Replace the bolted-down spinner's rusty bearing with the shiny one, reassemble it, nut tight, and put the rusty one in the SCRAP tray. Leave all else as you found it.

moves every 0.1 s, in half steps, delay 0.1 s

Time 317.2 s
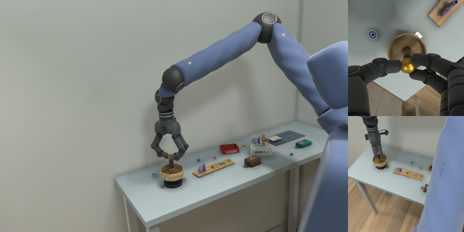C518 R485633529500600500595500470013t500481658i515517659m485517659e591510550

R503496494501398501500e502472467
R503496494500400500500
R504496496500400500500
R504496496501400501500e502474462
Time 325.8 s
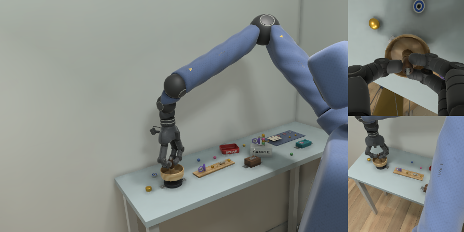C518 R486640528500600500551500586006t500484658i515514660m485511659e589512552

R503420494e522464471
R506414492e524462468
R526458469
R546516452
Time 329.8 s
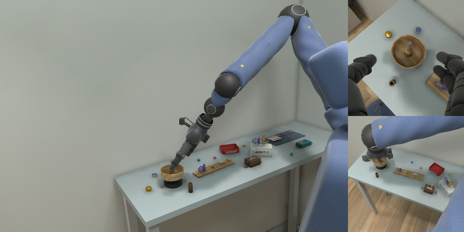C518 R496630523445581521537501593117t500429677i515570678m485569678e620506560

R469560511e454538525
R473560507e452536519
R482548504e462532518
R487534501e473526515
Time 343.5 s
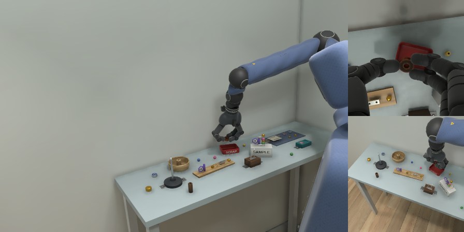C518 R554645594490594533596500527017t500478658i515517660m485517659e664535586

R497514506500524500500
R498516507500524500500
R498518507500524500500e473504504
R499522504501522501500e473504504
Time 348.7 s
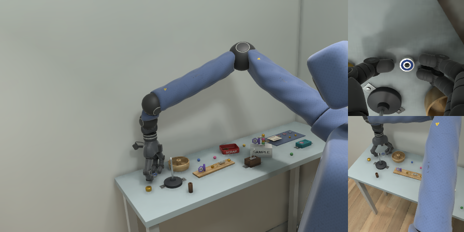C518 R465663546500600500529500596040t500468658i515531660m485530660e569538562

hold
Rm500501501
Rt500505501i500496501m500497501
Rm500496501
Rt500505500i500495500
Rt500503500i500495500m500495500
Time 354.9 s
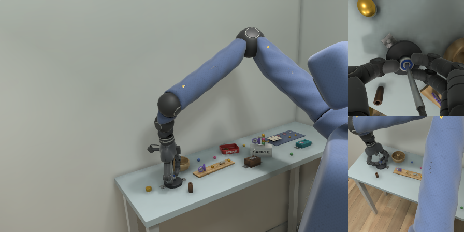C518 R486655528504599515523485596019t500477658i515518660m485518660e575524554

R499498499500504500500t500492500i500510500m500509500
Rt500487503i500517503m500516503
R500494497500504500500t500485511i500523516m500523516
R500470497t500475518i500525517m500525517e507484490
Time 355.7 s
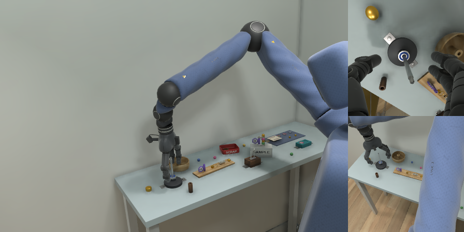C518 R486642528505599514526485595105t500435678i515563679m485563678e579518552

R501400499t500497499
R504400507503502506500e541454476
R510406516504504513500
R518436530505506523500
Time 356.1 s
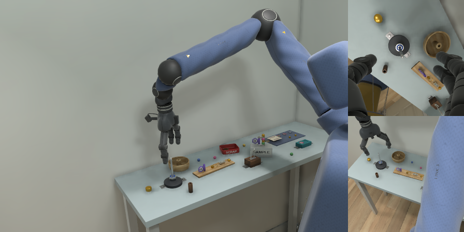C518 R486621530501599515528485595117t500429677i515569678m485569678e588508546

R523474544507510530500
R525506551505512534500
R525524551507510535500
R526532550507510535500
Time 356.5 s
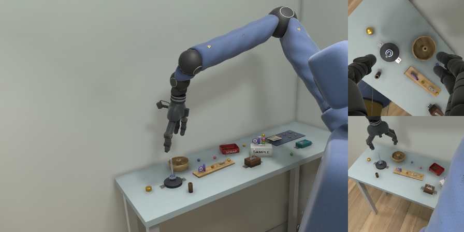C518 R491617540481596520538488592118t500429677i515569678m485569678e606507556

R526534547507512535500e580538565
R525538548508512537500
R523544547508510537500
R523564544507510533500
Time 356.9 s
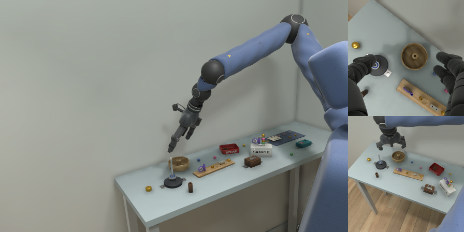C518 R496625551458586529548494588118t500429677i515569678m485569678e623515570

R521580538504508527500e528566557
R510576521504506518500e508552543
R506556506
R503528497
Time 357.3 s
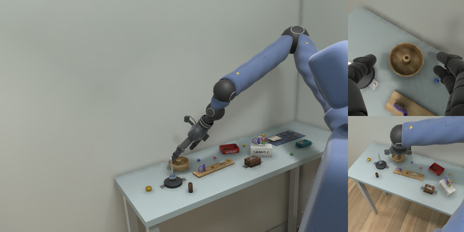C518 R499641559446577534553500585118t500429677i515569678m485569678e630527581

R500506497
hold
hold
R491516503
R483534508
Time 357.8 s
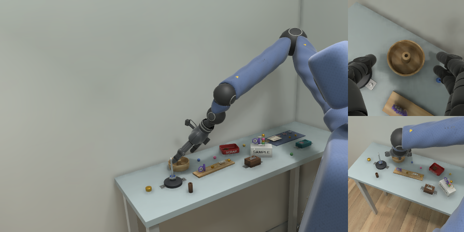C518 R500643559446577534553500585118t500429677i515569678m485569678e628529582

R480544511
R481540510
R486534505
R490522504e489518508
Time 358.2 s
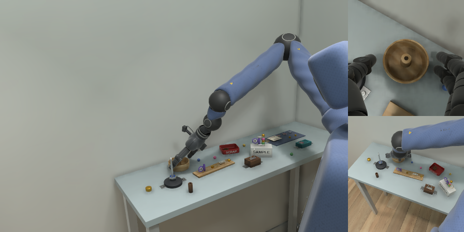C518 R496652561446577534553500585118t500429677i515569678m485569678e623535585

R496512501
hold
hold
Rt500507500i500497500m500496500
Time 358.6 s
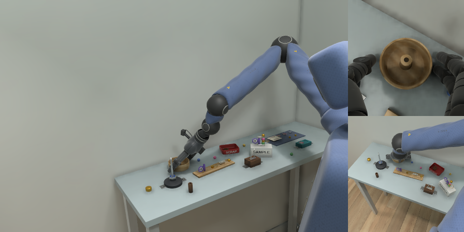C518 R494656562446577534553500585118t500429677i515569678m485570678e621537585

Rt500508500i500496500m500495500
Rm500495500
Rt500502500i500496500m500494500
Ri500496500m500494500
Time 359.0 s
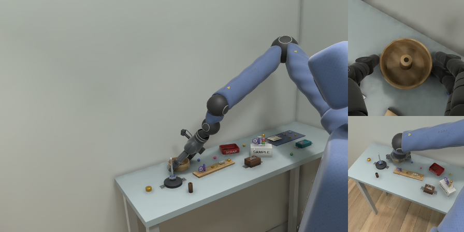C518 R494656562446577534553500585107t500436677i515566678m485565678e621537585

Ri500496500m500494500
Rt500501500i500496500m500494500
Rt500503500i500496500m500494500
Ri500496500m500494500
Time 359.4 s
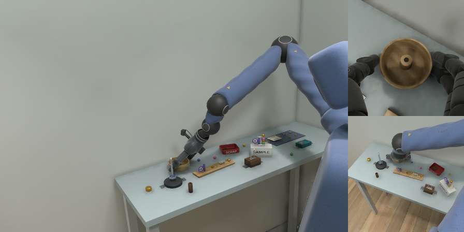C518 R494656562446577534553500585101t500436677i515561678m485559678e621537586

Rt500504500i500495500m500494500
Rt500499500i500495500m500499500
Ri500495500
Ri500495500
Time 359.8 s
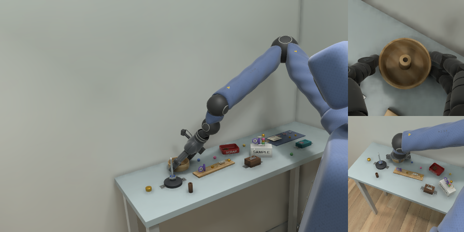C518 R494656562446577534553500585097t500437677i515556678m485556678e621537585

Rt500503500i500500499m500499500
Rt500509500i500497500m500494500
Rt500515500i500493500m500490500
R500494497t500518500i500488500m500487500
R500470497t500516500i500487500m500486500
R500442494t500517499i500486499m500485499
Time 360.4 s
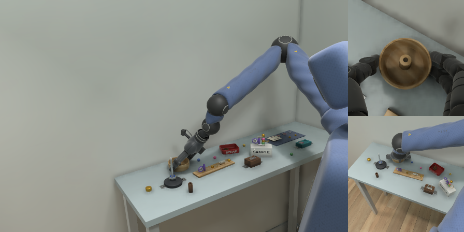C518 R494656562446577534553500585093t500440677i515556678m485555678e621537585

R499418482500498500500e528464483
R495408466500494500500e526454475
R491410445500492500500e515454469
R488420428500490500500e503458469
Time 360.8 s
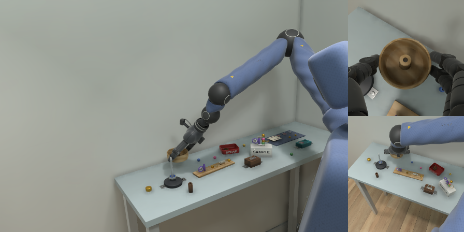C518 R494640559445577533551500586093t500440677i515555678m485555678e626528581

R484426418500486500500e496460467
R483430414500486500500e493460467
R486438411500486500500e491466467
R486450411500484500500e488472470
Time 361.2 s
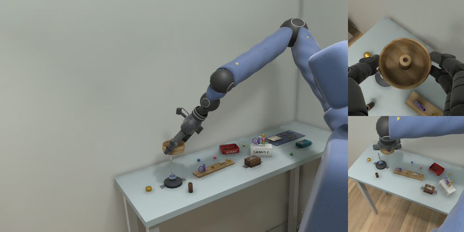C518 R490624542442577528543500590093t500440677i515555678m485555678e625518573

R490484435500488500500
R493518462500494500500
R497522483
hold
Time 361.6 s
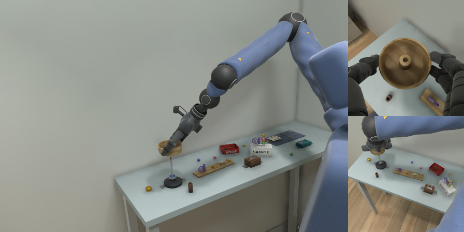C518 R487620528440577524536499593093t500440677i515555678m485555678e620514568

hold
hold
R499510499
R499522501
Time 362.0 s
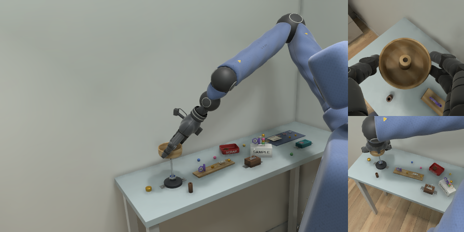C518 R488621528440576523536500593093t500440677i515555678m485555678e620514568

R500524500
R501522499
R500522497
R500526497
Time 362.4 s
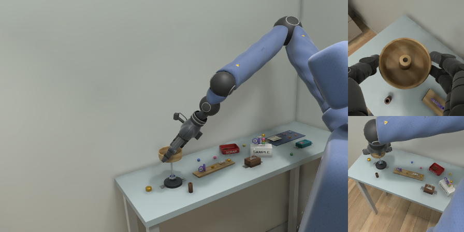C518 R487626528440577523536500593093t500440677i515555678m485555678e617517570

R500542497e483522514
R501556499e476528515
R500560497e471532519
R500558497e471534519
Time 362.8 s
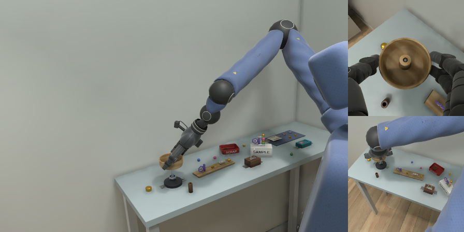C518 R487636528440577523536500593093t500440677i515555678m485555678e613521571

R500546497e479528515
R500530497e487522513
R501512496e494514511
Re500508508
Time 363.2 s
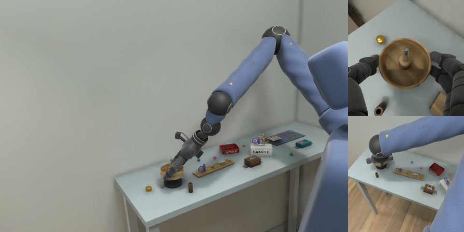C518 R487646528440577523536500593093t500440677i515555678m485555678e607526574

hold
R500498497
Rt500513500i500490500m500490500
R500498497500498500500t500504500i500497500m500497500
R500498497500496500500t500499500i500501500m500501500
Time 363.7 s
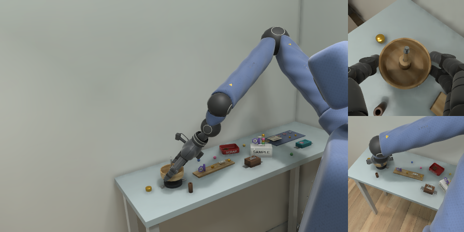C518 R487647528440576523536500593093t500440677i515555678m485555678e607526574

R501498499500496500500t500498500i500502500m500502500
R500498497500496500500t500497500i500503500m500503500
R500498497500496500500t500496500i500504500m500504500
R500492497t500489500i500513500m500513500
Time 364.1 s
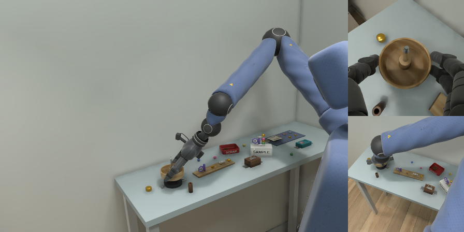C518 R488647528439577521533500594097t500437677i515557678m485557678e608527576

R507472496500498500500t500492500
R514452492t500495500e537478495
R519444490i500503500m500503500e538472491
R514450492e533478493
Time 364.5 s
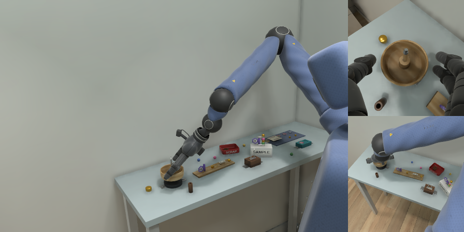C518 R489642528439577520531500595118t500428677i515569678m485569678e613525575

R507470496
hold
hold
hold
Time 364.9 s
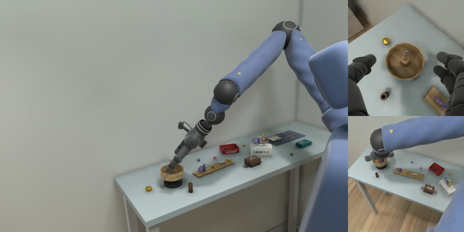C518 R491635527439577520531500595119t500429677i515570678m485570678e617521574

R504480490499502496500t500506500i500496500m500496500
R509468483494504489500t500514500i500488500m500488500
R513478476492506480500t500513500m500488500
R515496472490508473500t500508500i500488500m500488500
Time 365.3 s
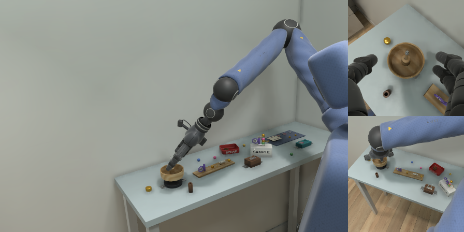C518 R492632526442579519533501594109t500434677i515566678m485566678e618519572

R517508469488510470500t500503500i500488500m500488500
R519512468486512469500t500502500i500488500m500488499e465488476
R519514468485510467500t500505500i500488495m500488494e461492477
R519514468485510467500t500508500i500488489m500488488
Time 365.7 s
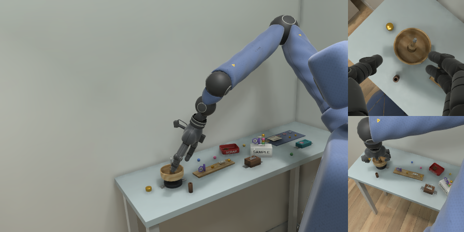C518 R496634520461591515540502592086t500442677i515551678m485551678e611515566

R519516468486510469500t500509500i500487483m500487484
R519518468488510467500t500511492i500489486m500489487
R517530469486510469500t500512487i500491492m500491493
R515544472488510473500t500512484i500497498m500497498
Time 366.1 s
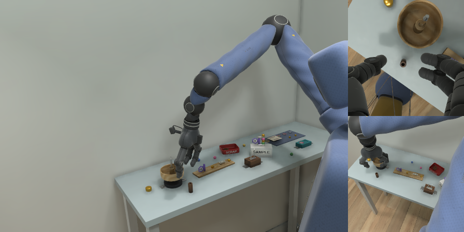C518 R501638513485599506547502588059t500452676i515534663m485534662e602515562

R512550483493506482500t500511488i500497500m500497500
R504542490496502490500t500509494i500498500e469522502
R504524493t500503502e484512501
Rt500498505i500496499m500496499e497506503
